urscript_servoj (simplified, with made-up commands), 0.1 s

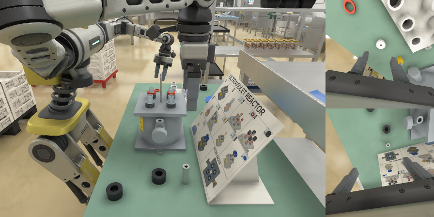R joints 138 57 -125 100 -65 93 -144, 420 -309 332, 0 0 -100, 0 100 0, 110. L joints 98 85 -108 109 -79 87 -119, 322 386 135, -20 -16 -97, 62 -78 0, 53. Torso joints 377. Base. Camera 370 -763 523, -2 89 -45, 100 3 1
right: servoj([2.4087, 0.9924, -2.1760, 1.7374, -1.1327, 1.6318, -2.5191])
right: rq_move(0)
left: servoj([1.7029, 1.4782, -1.8913, 1.8943, -1.3855, 1.5098, -2.0777])
left: rq_move(133)
set_torso([0.377])
set_base([0.000, 0.000, 0.0000])

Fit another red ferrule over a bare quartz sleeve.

left: servoj([1.6323, 1.5336, -1.9101, 1.7601, -1.4142, 1.4635, -2.2828])
